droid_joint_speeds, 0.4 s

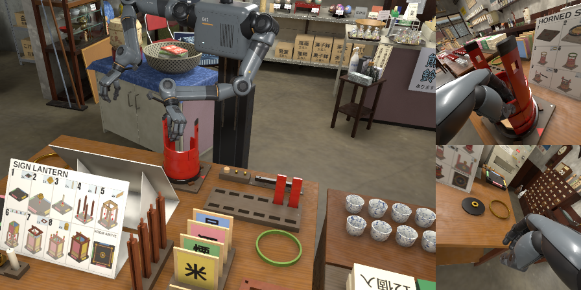R joints 36 98 -74 126 23 -46 97, 495 -372 208, 0 0 -100, 94 -34 0, 17, tips 17 30 123, 25 64 125, 6 63 125, -13 40 67. L joints 29 -2 -45 71 -28 -99 124, 596 38 162, 36 0 -93, -31 -94 -12, 2, tips 17 -38 123, 24 -56 124, 6 -55 124, -14 -42 56. Torso joints 803. Base. Camera 1704 810 938, -77 -38 -51, -46 88 4

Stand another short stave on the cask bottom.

[0.00, 0.00, 0.00, 0.00, 0.00, 0.00, 0.00, 0.83, 0.000, 0.000, 0.000, 0.000, 0.000, 0.000, 0.000, 0.000, 0.000, 0.000, 0.000, 0.000, 0.00, 0.00, -0.01, -0.02, -0.01, 0.00, 0.00, 0.94, -0.012, 0.075, 0.032, 0.003, -0.044, 0.017, 0.000, -0.041, 0.019, 0.000, 0.000, 0.000, 0.000, 0.000, 0.000, 0.000]
